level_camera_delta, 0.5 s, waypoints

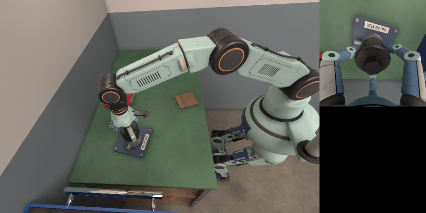R -169 568 327, 0 100 0, -51 0 -86, 71, tips 0 -43 146, 37 22 146, -38 22 146. Base. Camera 671, -5 78 62, 100 6 0

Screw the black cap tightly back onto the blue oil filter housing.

R500501500500619499485t500532489i460478481m540475480 B500500500
